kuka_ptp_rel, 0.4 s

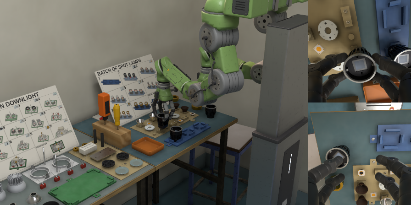R joints -2 -44 77 70 134 129 46, 391 -186 116, 0 0 -100, 0 100 0, 58, tips 18 -37 147, 18 37 147, -18 37 147, -18 -37 147. L joints -18 -21 62 60 44 -127 51, 450 77 95, 1 1 -100, -98 21 -1, 41, tips 19 28 146, 18 -28 146, -18 -28 146, -18 29 146. Torso joints 792. Base. Camera -808 1558 995, 61 -69 -39, -75 -67 0

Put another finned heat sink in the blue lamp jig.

R: PTP_REL {A1 0.04, A2 0.24, A3 -0.17, A4 -0.18, A5 0.08, A6 -0.11, A7 0.04}
R: GRIP(58.6)
L: PTP_REL {A1 -13.42, A2 -11.95, A3 5.67, A4 6.11, A5 -0.28, A6 0.18, A7 12.23}
L: GRIP(25.8)
